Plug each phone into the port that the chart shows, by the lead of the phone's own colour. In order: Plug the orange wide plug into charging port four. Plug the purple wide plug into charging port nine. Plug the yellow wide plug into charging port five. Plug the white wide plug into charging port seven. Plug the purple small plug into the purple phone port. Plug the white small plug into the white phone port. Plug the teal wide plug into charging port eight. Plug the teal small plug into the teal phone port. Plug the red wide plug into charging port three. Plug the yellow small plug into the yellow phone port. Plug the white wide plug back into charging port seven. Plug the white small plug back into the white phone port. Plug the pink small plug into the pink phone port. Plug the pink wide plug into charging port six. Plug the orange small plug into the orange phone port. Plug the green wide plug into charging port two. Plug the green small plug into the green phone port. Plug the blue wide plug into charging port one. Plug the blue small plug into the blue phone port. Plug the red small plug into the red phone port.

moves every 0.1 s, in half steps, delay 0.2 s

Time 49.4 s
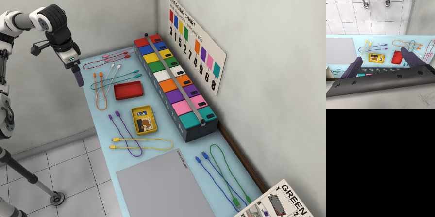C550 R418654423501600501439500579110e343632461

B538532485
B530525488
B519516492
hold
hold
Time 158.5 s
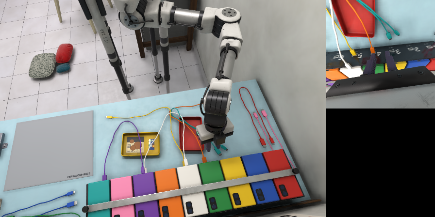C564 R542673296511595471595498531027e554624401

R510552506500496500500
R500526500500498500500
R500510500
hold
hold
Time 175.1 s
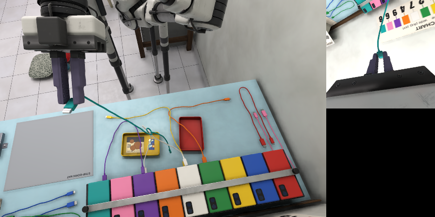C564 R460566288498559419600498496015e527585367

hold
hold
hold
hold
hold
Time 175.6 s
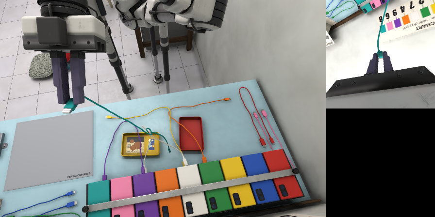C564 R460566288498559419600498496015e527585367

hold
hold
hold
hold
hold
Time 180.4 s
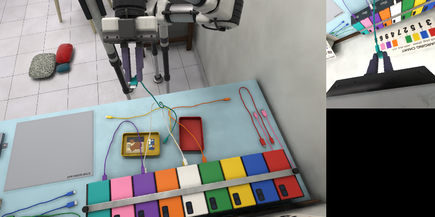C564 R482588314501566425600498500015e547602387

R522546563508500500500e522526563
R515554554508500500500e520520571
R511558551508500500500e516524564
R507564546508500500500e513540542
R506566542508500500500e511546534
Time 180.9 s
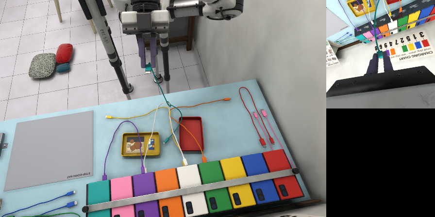C564 R488599331501570428600498500015e554608406

R506558533508500500500e508538531
R505544528508500500500e505530521
R502526516e501514512
Re501506506
hold
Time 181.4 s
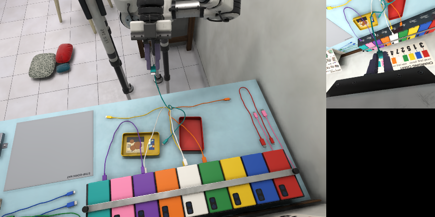C564 R489613340501574433600499500015e556617415

hold
hold
hold
hold
hold
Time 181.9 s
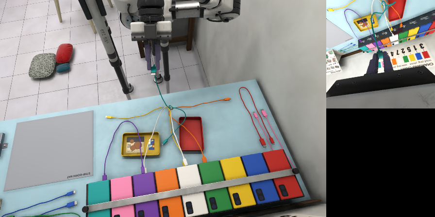C564 R489613341501574433600498500015e556618416

R489514490
R476532479502498500500
R462552464504496499500
R452562456506496500500
R447570451506496500500
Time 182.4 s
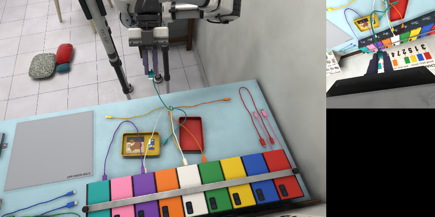C564 R486618338502575434600498501015e556618413

R444572450506494500500
R444574450506494500500
R446574449506496500500e471492418
R448574447507496502500e468496421
R451572444507494502500
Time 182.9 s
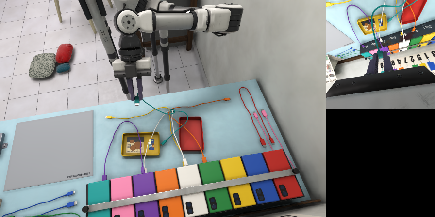C564 R473636325505579438600498505015e552614394

R456572439506494500500
R461572433506494500500
R468572430506494500500
R474570428507494502500
R475570426507494502500e462528448
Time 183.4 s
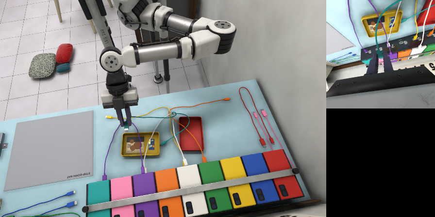C564 R461655309508582443599498510015e543616374

R477570425506494500500
R479572425504494501500
R482574428504494501500
R492574434e468536469
R500570442e476530479
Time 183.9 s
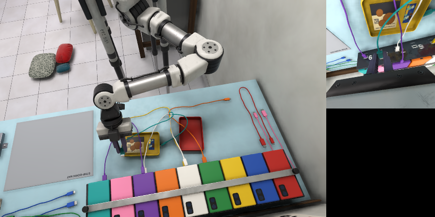C564 R455675288510585449599498516015e531626358

R506550451e484522487
R506528459
R504508474
hold
hold
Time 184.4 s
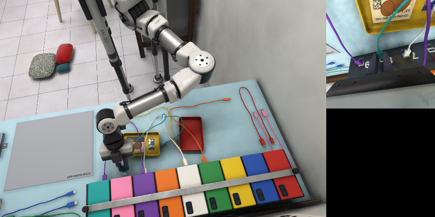C564 R456686277510586449599498517015e527631355

hold
hold
hold
hold
hold
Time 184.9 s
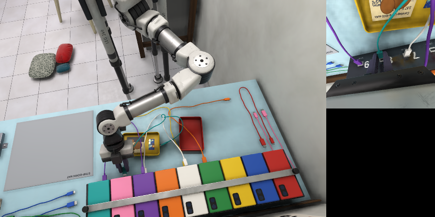C564 R456686277510586449599498517015e527631354

hold
hold
R502498493509500502500
R503496489515500502500
R503496487
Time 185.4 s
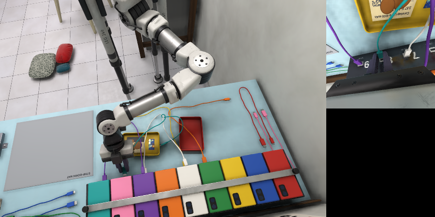C564 R456686276510587451599498516015e526631354

R501500487
R501500485
R502500483
R503498481500500500500
R505498480
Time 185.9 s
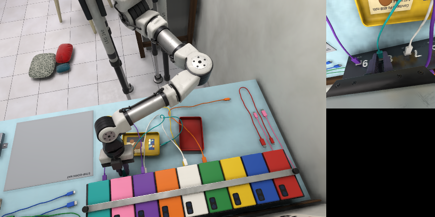C564 R457685274509589456599498516015e525631353

hold
hold
R501498496
R500498502
R501498504
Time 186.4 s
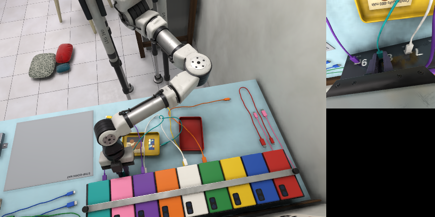C564 R457685272509590457599498516015e524631352

hold
hold
R500498500
hold
hold
hold
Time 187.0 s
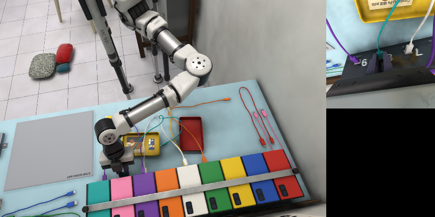C564 R457685272509589456599498516015e524631352

R500498502500500500514
R500498502500500500512
hold
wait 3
R500494502
R499476513500502500500
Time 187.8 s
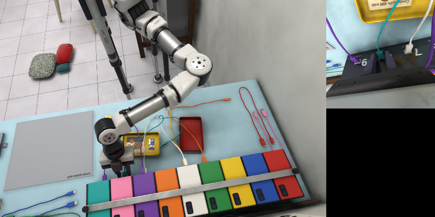C564 R457685272509589456599498516027e524631352

R508454523500510500496
R524434531502530500500
R543428539504548501500e562464559
R557434546506560500500
R566448552506566499500
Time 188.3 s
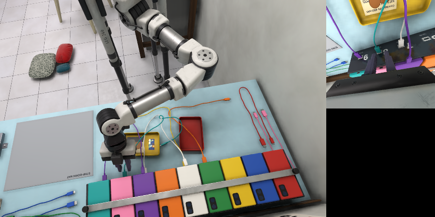C564 R461673279501590456600498497023e532626360

R576468555505568497500
R583484562505566497500
R588494565507566496500e549516591
R588506565507566494500e539516583
R583524562505566495500e528526571
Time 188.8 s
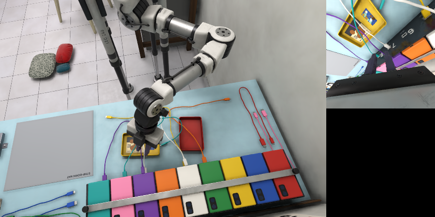C564 R478666292482592466585498448023e545626378

R568550551505560495500e521538559
R541578533503548495500e508542533
R518590514503534495500
R505576503501522498500
R500550500500512498500
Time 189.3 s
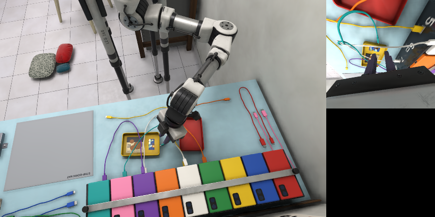C564 R494677305472594483548498413023e552633394

R500524500
hold
hold
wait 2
R499504504501506498505
R496508509503514497500
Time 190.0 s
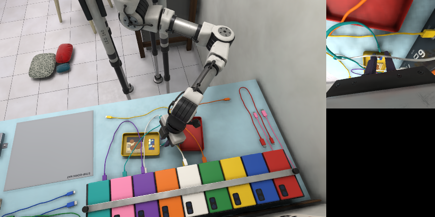C564 R495686305472595485542498409023e551640394

R495510512503518495500
R495510512503520495500
R493510514503522495500
R493512514503522495500e498492492
R493512514503520495500e498490492
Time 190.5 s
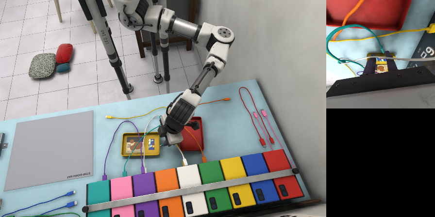C564 R494688307473596491529499404028e551639393

R495512512501518496500
R496518509501512496500
R499520502500506498500
R501512496500502500500
R504504491
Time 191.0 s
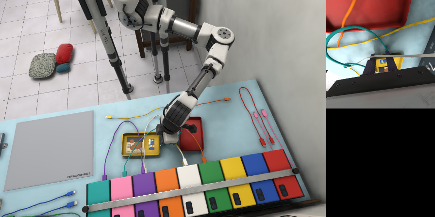C564 R493692310476597496514500401028e550638392

R505500488
R505502488
R503504489
R503506489
R503512489
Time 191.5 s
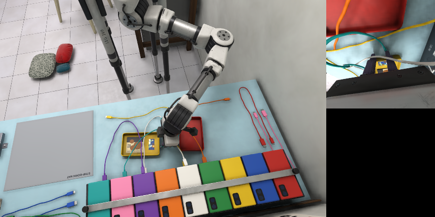C564 R493693308476597496514500401027e550639390

R504514491
hold
R500512500
R500506500
R500506498
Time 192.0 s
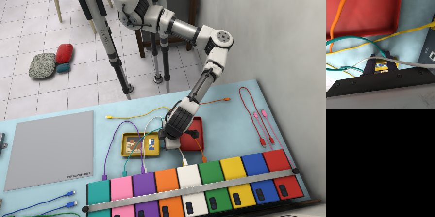C564 R494694306476597496514499401028e549640389

R499504496502494500500
R498502499502488500500
R496494499502484500500
R497490497500482500500
R501494489500482500500e501490498
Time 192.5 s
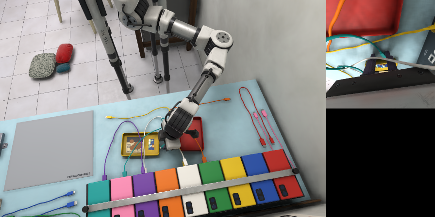C564 R494694305477597495521500402028e549640389

R506502482500484500500
R502510485500484500500
R499514494500484502500
R498510500500490500500
R500504500500496500500
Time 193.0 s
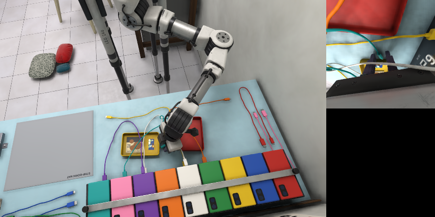C564 R494695303478597491534500406028e549639388

hold
R500500500500500500472
R500500500
hold
hold
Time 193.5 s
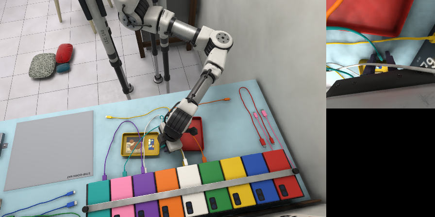C564 R494695303478597491537500407028e549640388

hold
hold
hold
hold
R502482500
R502460501
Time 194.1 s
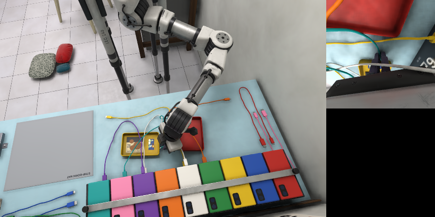C564 R494695303478597491537500407006e549640388

R499444504
R492438508e503464497
R477436516500502502500
R463436526500504502500
R452442530499506502500
